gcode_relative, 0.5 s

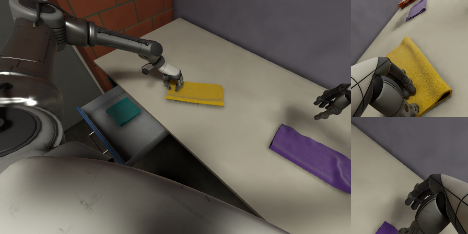R 570 -325 1017, 3 10 -99, 98 -20 1, 46, tips 14 20 134, 25 82 135, 6 82 135, -11 82 131. L 625 244 842, 1 -3 -100, -23 97 -3, 20, tips 16 -33 134, 25 -69 135, 7 -69 136, -11 -69 131. Base. Head 22 58. Camera 119 25 1431, 49 20 -85, 37 -93 0

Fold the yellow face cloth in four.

T1 G91 G1 X0.0 Y0.3 Z0.1 A0.0 B0.0 C0.0 S45.3
T2 G91 G1 X-22.6 Y28.9 Z0.3 A-0.1 B0.1 C6.9 S20.6
T2 M100 (index) 0.0 1.2 0.2
T2 M100 (middle) 0.0 0.6 -1.0
